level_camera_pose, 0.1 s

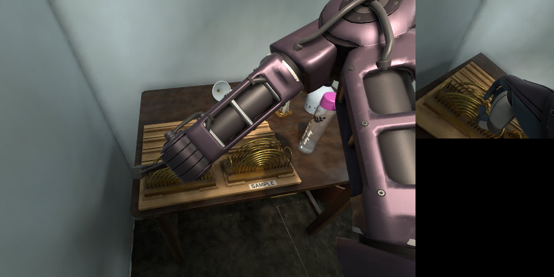R -76 385 289, -10 99 8, -18 -10 98, 8, tips 14 25 90, 15 53 92, 6 38 58, -8 35 51, -18 34 46. Base. Head -12 46. Camera 1245, 0 72 70, 100 0 0
R481596322490599508482490598008t500500500i500500500m500500500r500500500l500500500 B500500500 E500500

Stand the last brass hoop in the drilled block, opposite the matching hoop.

R481592322490599508482490598009t499497501i499504500m500499503r500500502l501498503
